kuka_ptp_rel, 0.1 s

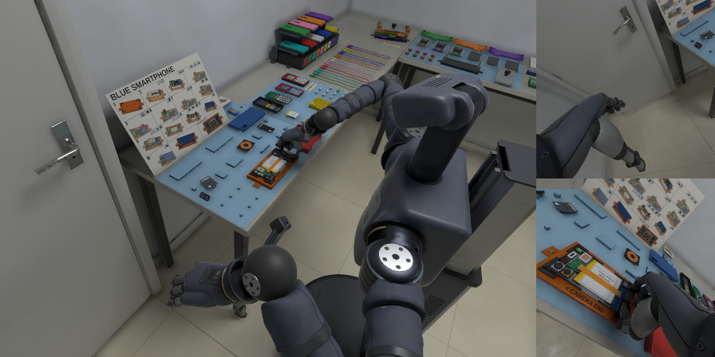R joints 99 76 -104 139 51 -74 79, 434 -272 26, 0 2 -100, 99 -15 0, 5, tips 18 33 107, 18 62 108, 7 43 74, -9 40 66, -21 39 60. L joints 84 100 -47 127 96 -87 29, 365 405 219, 0 0 -100, -100 0 0, 96, tips 15 12 123, 21 -106 124, 4 -106 125, -13 -107 122, -28 -104 102. Torso joints 541. Base. Camera 203 635 800, 23 -68 -69, -93 -37 7

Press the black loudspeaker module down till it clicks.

R: PTP_REL {A1 -0.12, A2 0.06, A3 -0.08, A4 -0.08, A5 -0.16, A6 0.19, A7 -0.51}
R: GRIP(3.8)
R: SET_thumb({thumb_x 0.1, thumb_y 2.3, thumb_z 0.4})
